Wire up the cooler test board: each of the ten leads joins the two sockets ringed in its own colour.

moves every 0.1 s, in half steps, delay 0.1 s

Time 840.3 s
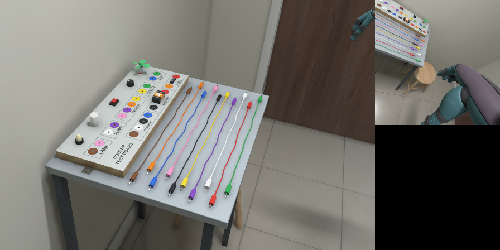C538 R635610494500600500419500558096t515488623i521606624m504606625r487607622l472604602e654518403

hold
Rm500498500
Ri498500500m500481499r500489501l500498501
Ri496500500m500456485r500458494l502476507
Ri495500500m502445462r502437467l506446496
Rm502460457r503451448l507440468
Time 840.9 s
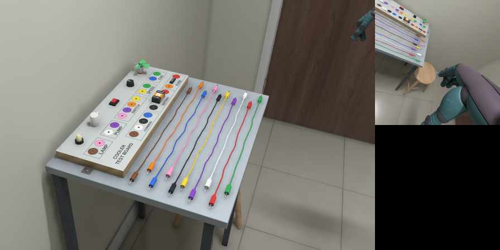C538 R635610494500600500419500558085t515488623i518605624m504571617r487576620l473588608e654518403

Ri498500500m502484470l505463455
Rm501496487l501490465
Rm500499494l500500486
Rm500500496r500500495l500501494
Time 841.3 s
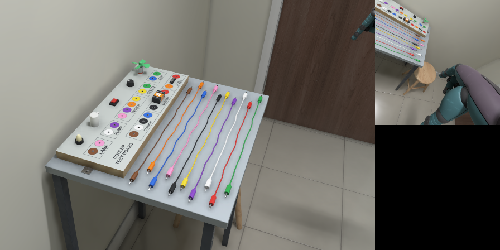C538 R635610494500600500419500558072t515488623i515605624m506544578r490540571l478538564e654518403

Rm500500497 B504499504
B515496515
B530493530
R495502505 B545490543
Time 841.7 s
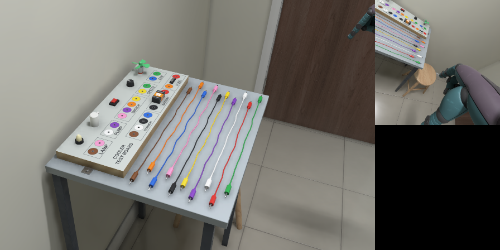C538 R633610495500600500418500557072t515488623i515605624m506543575r490540566l479539560e652518405

B555488552
B560487557
B559487558
B554488553
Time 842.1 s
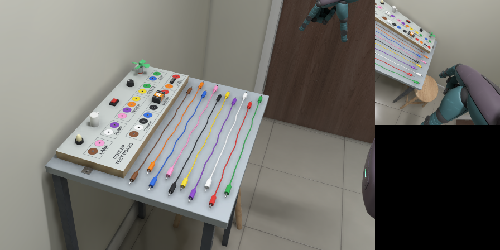C538 R602610505500600500411500545072t515488623i515606624m506543574r490540566l479539560e635518418

B545490544
B532493532
B517497518
hold
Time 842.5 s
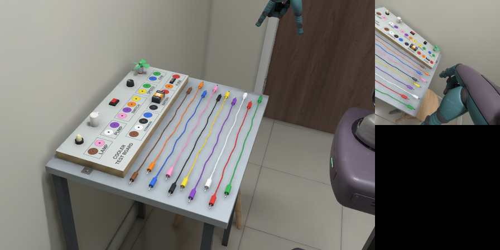C538 R571611511500600500405500532072t515488623i515606624m506543574r490540566l479539560e617518429

hold
hold
hold
hold
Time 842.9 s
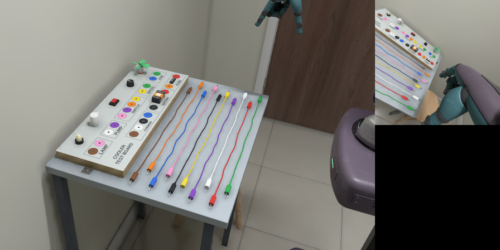C538 R572610510500600500405500532072t515488623i515606624m506543574r490540566l479539560e616518429

hold
hold
hold
hold
R498500498498500500500
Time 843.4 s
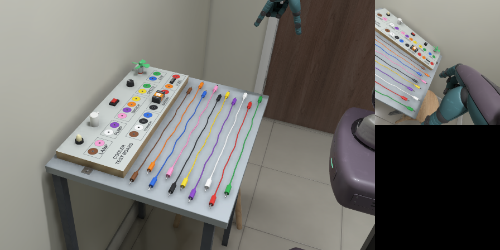C538 R571610510500600500405500532072t515488623i515606624m506543574r490540566l479539560e616518429

R495502495496502499500
R489506490492502499500
R484508485488504496500
R479510481486506496500
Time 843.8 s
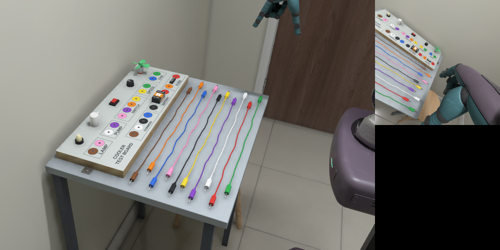C538 R570611510500600498406501533072t515488623i515606624m506543574r490540566l479539560e616518429

R473512476483508493500
R468514471481510493500
R463516466477512491500
R461518464475514488500
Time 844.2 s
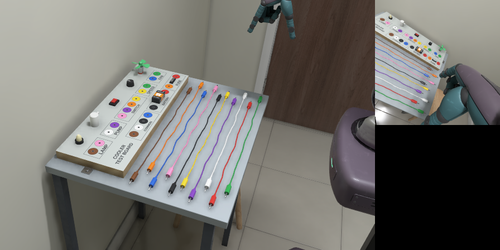C538 R566613505504599488407508537072t515488623i515606624m506543574r490540566l479539560e614518431

R458520459474514486500
R454520457474516484500
R452522453474520482500
R451524450475522478500
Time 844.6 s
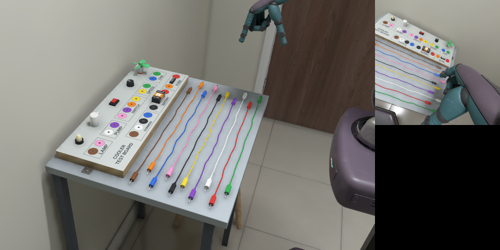C538 R559616498510596473412521542072t515488623i515606624m506543574r490540566l479539560e612519433

R449524446475526476500
R447526446478528474500
R446526443480530471500
R446528441484532469500
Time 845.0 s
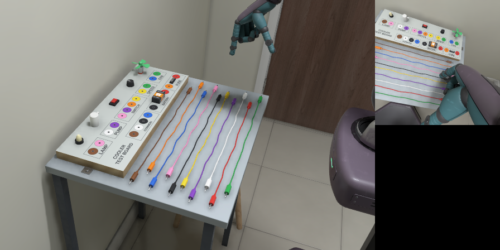C538 R552619490517590460421537549072t515488623i515606624m506543574r490540566l479539560e608520435

R446528441489534468500
R446528441493536469500
R446528441499538467500
R446528441503540468500
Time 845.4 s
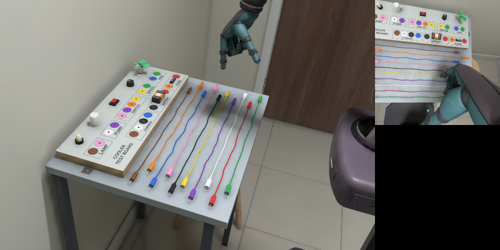C538 R542624479524582448441555560072t515488623i515606624m506543574r490540566l479539560e601521437

R444528443509540469500
R444528443514542474500
R443528445520542477500e452512485
R443526445525542479500e454512483
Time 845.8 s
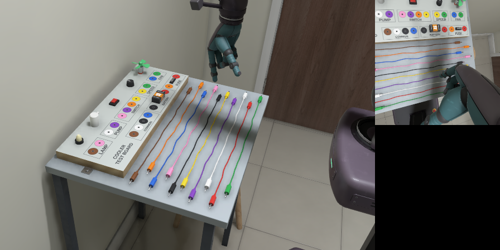C538 R534629471526580446463560571072t515488623i515606624m506543574r490540566l479539560e593523435

R445524447529540484500e454514481
R443522447532540489500e455514475
R443522447535538495500e456514471
R443518447536538499500e456514467
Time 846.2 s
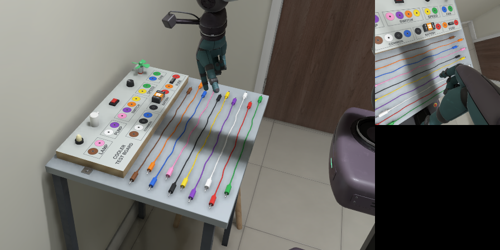C538 R523634461523586454490549587072t515488623i515606624m506543574r490540566l479539560e586525432

R443516447538536506500e459514464
R443512447537534510500e461516462
R443508447536530513500e463516460
R445506447536528517500e467516461
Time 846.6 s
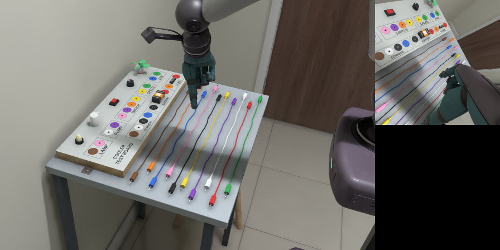C538 R513637453513595470507529595072t515488623i515606624m506543574r490540566l479539560e579527426

R447504448533526521500e470514459
R449500448531524525500e474514460
R453498449528522526500e478512460
R457496449526518528500e482512461
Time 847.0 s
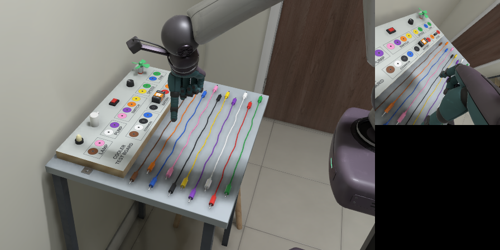C538 R504637445498599487518513597072t515488623i515606624m506543574r490540566l479539560e574530420

R461496452522516528500e483512463
R464494454520514527500e485512465
R468492457517512525500e486510470
R472492459515510524500e490510472
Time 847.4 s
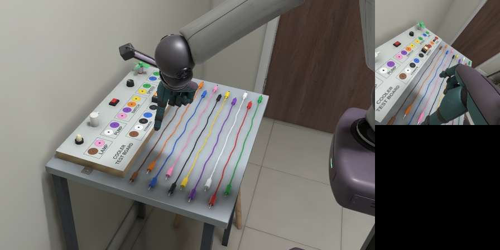C538 R497637438485599500525504597072t515488623i515606624m506543574r490540566l479539560e571532414

R475494464511508522500e492508474
R480494469509506520500e493508479
R485494476508504515500
R490496482504502511500
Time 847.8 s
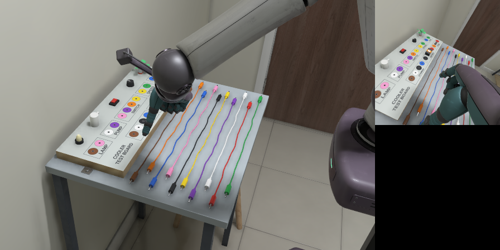C538 R492636432472595508530501595072t515488623i515606624m506543574r490540566l479539560e570533409

R496496489503502507500
R499498494
hold
hold
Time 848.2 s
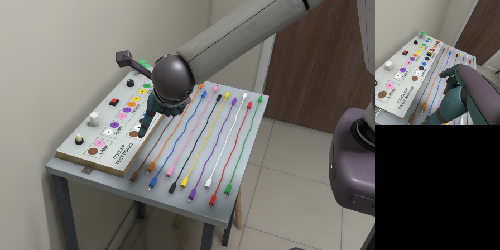C538 R490635430468594511531500595072t515488623i515606624m506543574r490540566l479539560e569533408

R502498502500500502500
hold
hold
R504502501
R504514501e498516502
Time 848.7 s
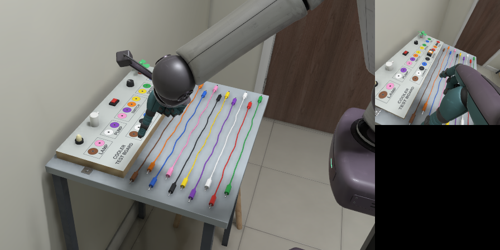C538 R490635430467594511531500595072t515488623i515606624m506543574r490540566l479539560e569533407

R504530501e498532502
R502544502e498548502
R502544502e500548500
R502532502e500536500
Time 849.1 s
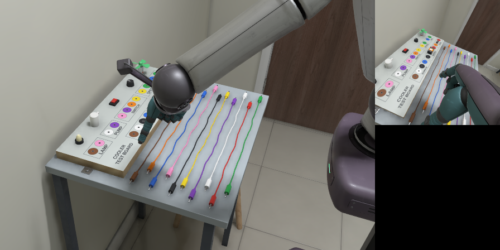C538 R490641429467594511531500595072t515488623i515606624m506543574r490540566l479539560e569537408

hold
hold
hold
hold
R503506507500512500500t500511501i500489501
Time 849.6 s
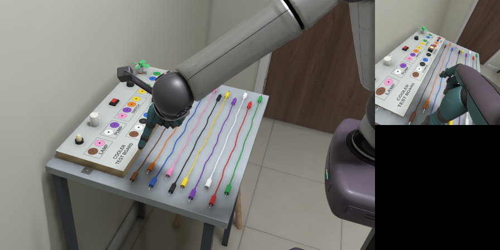C538 R490644430467594511531500595072t515488623i515606624m506543574r490540566l479539560e569542408

R502512512500526500500
R502516512500542498500t500513501i500486501
R501514510499552496500t500512500i500487500
R501512506495556493500t500513500i500487500
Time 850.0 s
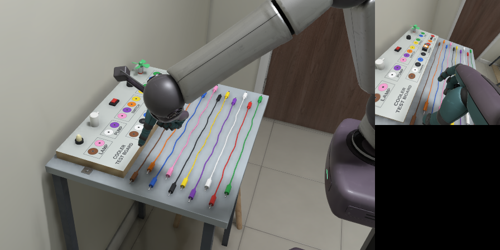C538 R490646431470594515545500589051t515501624i515591625m506543574r490540566l479539560e566544407

R501510504491556491500t500512500i500488500
R499510504488556488500t500511500i500488500
R499510506484556485500t500510500i500488500
R499510508482556483500t500509500i500488500
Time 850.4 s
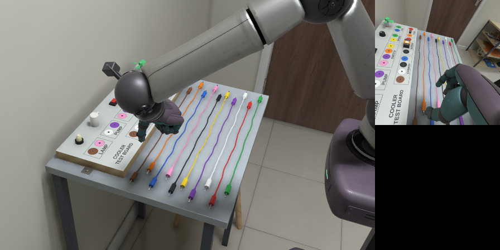C538 R490648432481596519571500571028t515516625i515574625m506543574r490540566l479539560e558551407

R499510508480554485500t500509500i500493500
R499510506476552484500t500510500i500495500
R499508506473552488500t500504499i500494499
R501510508471552488500t502519494i503478493m500500497r500500498l500500498
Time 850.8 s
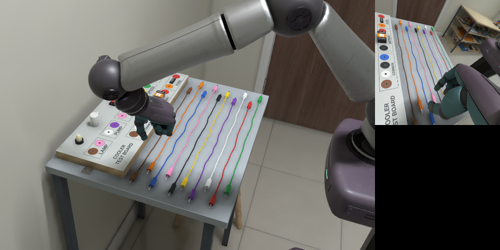C538 R490649433493599513587500549013t515526625i516565625m506543574r490540566l479539560e550559412

R501510508471550490500t500506499i500494499m500500499r500500499l501500500e469546562
R501510508469550491500t501517495i502487495m500500498r500501498l500500498
R501510508468550495500t499495502i499507503m500500502r500500501l500500501
R502510510466550497500t499492503i498511503
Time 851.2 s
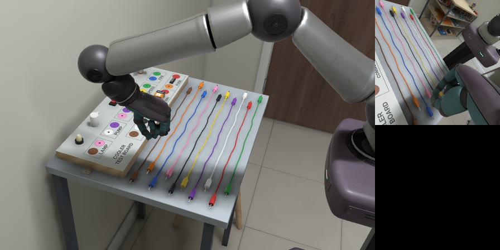C538 R490651433502600496598499519000t516540621i517551622m506543572r490540565l479539558e545567421

R505512509466548499500
R505512509464548501500
R507514509463548503500e506510555
R507514509463548507500e508502552
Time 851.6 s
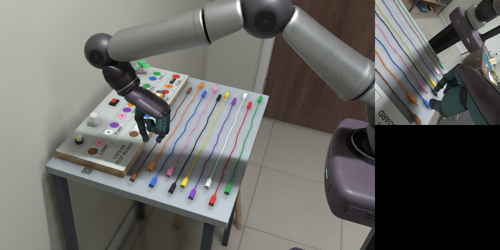C538 R490653433499597477600499491007t515531625i515562625m506543575r490540566l478539560e543570431

R507516509462546509500e513498548
R507516509462544513500e518492553
R507518509461544515500
R507520507461542516500
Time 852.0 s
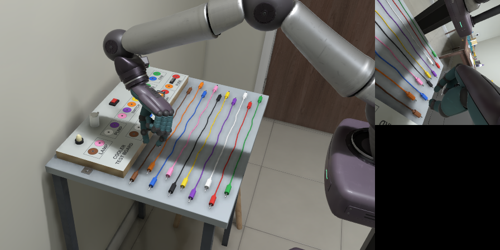C538 R490656434486590459594499466007t515531625i515562625m506543575r490540566l478539560e546570439

R509522507461540520500
R509526507458536524500
R509532507458532526500
R509544507457522528500
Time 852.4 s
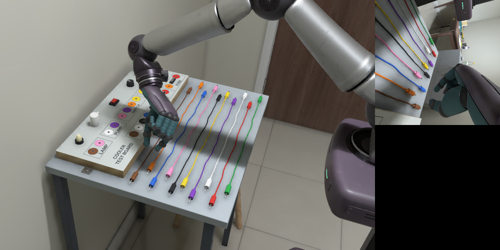C538 R490659434469579447586499448007t515531625i515562625m506543575r490540566l478539560e550568449

R507554507459512528500
R505558505470504522500
R504556503482502513500
R502538500
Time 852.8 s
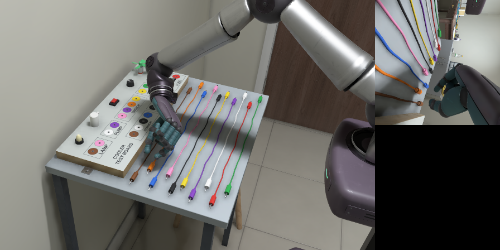C538 R491666435453559435580498440007t515531625i515562625m506543575r490540566l479539560e552574460

R502520500
R502506500
hold
hold
hold
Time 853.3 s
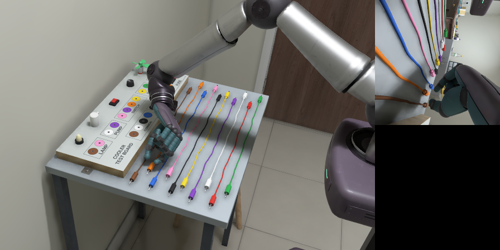C538 R491671435451556433580498440007t515531625i515562625m506543575r490540566l478539560e551579462

hold
hold
R504496499
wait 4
R502500500
R502504500
R500510500
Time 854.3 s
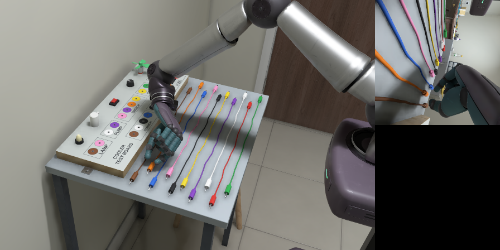C538 R491671435451556433580498440007t515531625i515562625m506543575r490540566l478539560e551578462

R500512500
R500512500
R502512500
R502514500
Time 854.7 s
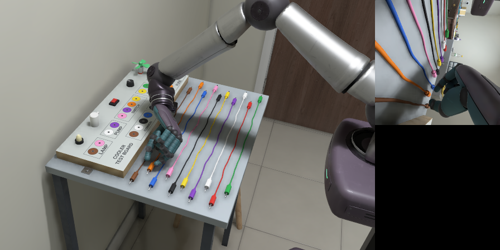C538 R491673435451556433580498440007t515531625i515562625m506543575r490540566l478539560e551580462

R502514500
R502514500
R502514500
R502514500
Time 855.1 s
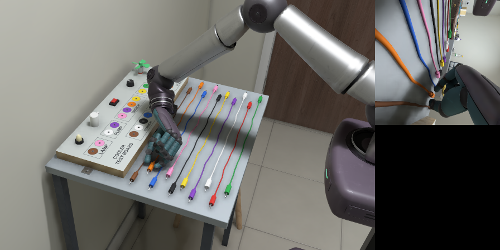C538 R491675435451556433580498440007t515531625i515562625m506543575r490540566l478539560e550581463

hold
hold
R502498500
Ri500501500
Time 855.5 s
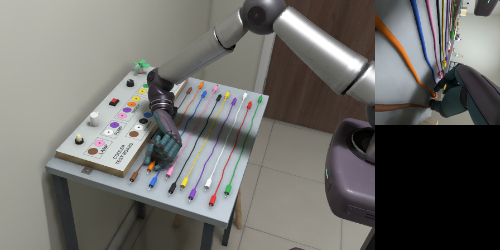C538 R491676435451556433580498440007t514531625i515563625m506543575r490540566l478539560e550583463

Rt502500499
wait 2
Rt502499500
Rt501503500i500496500
hold
Ri500495500
Rt500503500i500495500
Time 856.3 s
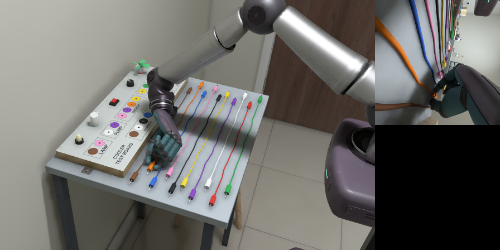C538 R491676435451556433580498440004t515532624i516560625m506543574r490540566l478539560e550582463

Ri500495500
Rt501500500i500497499
Rt501505498i501493497m500500498r500500499l500500499
Rt501510496i502488495m500500497r500500497l501500497
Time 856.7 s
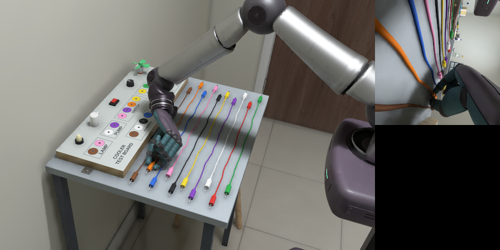C538 R491676435451556433580498440003t515533624i516558626m506543574r490540566l478539560e550582463

Rt501507498i501493498m500500497
Rt501504499i501495498m500500497r500500497l501501497
Rm500500497r500500497
Rt500504499m500500497r500500497l500500498
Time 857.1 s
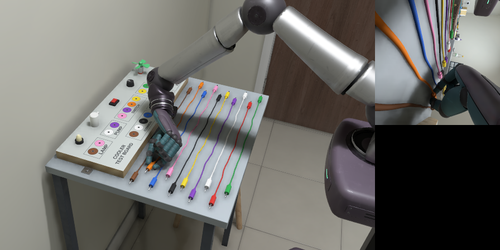C538 R491676435451556433580498440001t515534623i516557625m506544571r490540562l479540556e550582463

Rm500500497r500500497l500500498
Ri501495499m500500497r500501498
R502496498m500500497l500501499
R504482499t501505499r499501499l500501499
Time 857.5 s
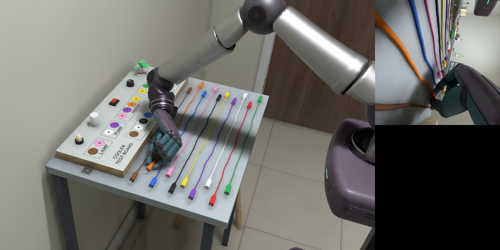C538 R491676435451556433580498440002t515534623i516557625m507544567r491540559l479540554e550582463

R506462499t501507499i501493498m500501498r499501498l500501499
R512434500502500500500t500505499i500495498
R520414503507500495500t500505499r500501499
R527400512523496483500i501494498
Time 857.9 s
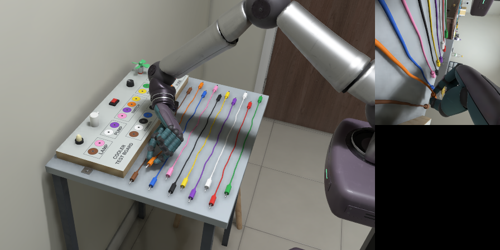C538 R492670435451556433580499440002t515534624i516557625m507545565r490541558l478541553e551578462

R529398524541492470500m500499500
R523410536556478464500
R514430543562464463500t500506498i501493498
R503450547564452465500t501508498i502491497m500500499r500501499l500500499
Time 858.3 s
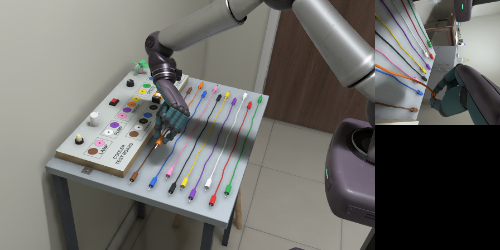C538 R496655440465576445584499445002t515534624i516557625m507544565r490542558l478541553e555564454

R497464548565444471500t501509497i502490496m500501499
R493472547564438477500t501510497i502489496
R491478547563434483500t501512496i501488495m500501499r500501499
R489482549560430489500i501487495m500500499l500501499
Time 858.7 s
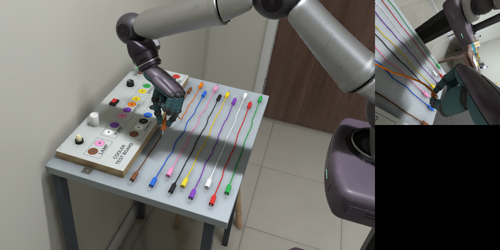C538 R497650448492595470596500473001t515535624i517556625m507545564r490543557l478541552e550564442

R487488549559428495500t501513496
R486490551556426502500
R484492550555426508500
R486494555553424512500
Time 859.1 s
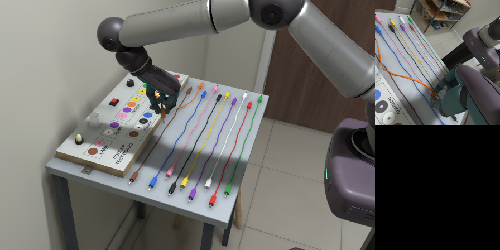C538 R495648457499600501599501513001t515535624i516556625m507545563r490543556l478542551e546565430

R484498556550422516500e531454442
R483502558545420521500
R481504560541420524500
R478506564534418527500
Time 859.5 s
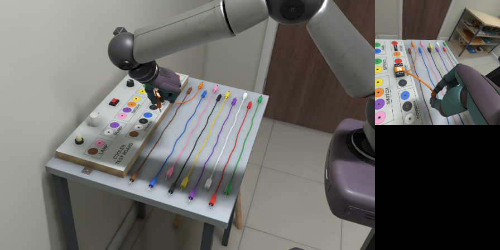C538 R491648468484596525585501552001t515535624i516556625m507545563r490543556l478542551e551557420

R474508565528416528500
R472512569522414528500
R467516572517414525500
R459524575510412518500e501498520
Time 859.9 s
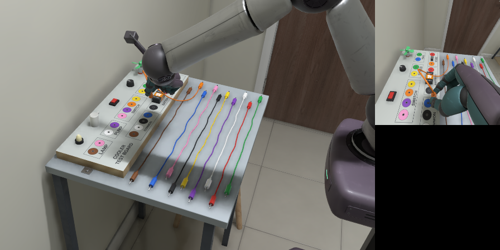C538 R485648479457586526553500585001t515535624i516556625m507545563r490543556l478542551e558550416

R450532578504418511500
R445546573499434504500
R448556561500456502500
R460560541500476500500
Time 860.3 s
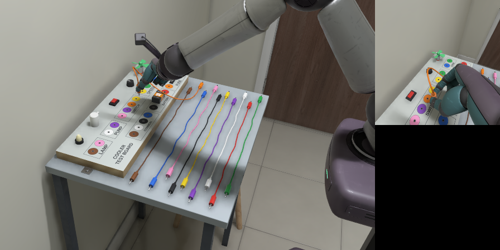C538 R476653490445583507513500599001t515535624i516556625m507545563r490543556l478542551e557551420

R474554524
R486538510500496500500
Rt501508497i501491497
Rt501504499i501495499
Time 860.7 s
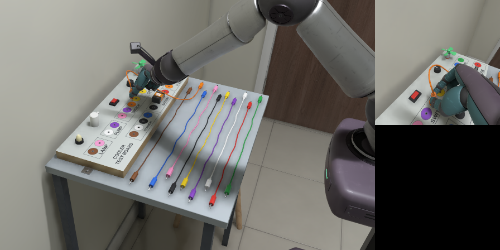C538 R471661494444583504506500600001t515535624i516556625m507545563r490543556l478542551e550559422

Rm500500501r500499501l501499501
Ri501494498
Rt500505499m500499502l501499501
hold
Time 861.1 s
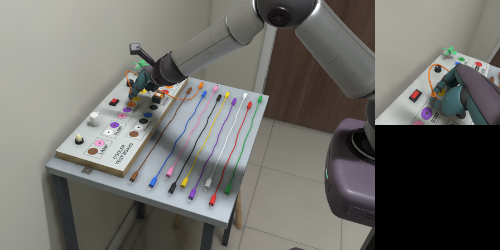C538 R471662494444583504506500600002t516534624i516557626m507545564r490542557l478541552e549560422

hold
R504500503
hold
hold
hold
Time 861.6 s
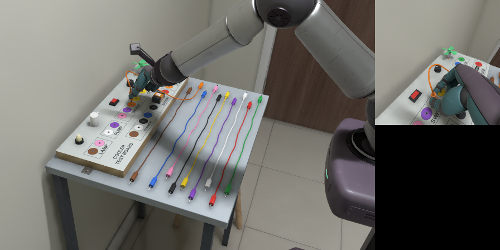C538 R471662494444583504506500600001t515534624i516557625m507544565r490542557l479541552e549560422

R502500500498500500500t500506498r500500501
R504502503494500501500i501493498
R503502505487500504500t500507498m500501499r499500500
R505502507481500505500
R505502505481500505500
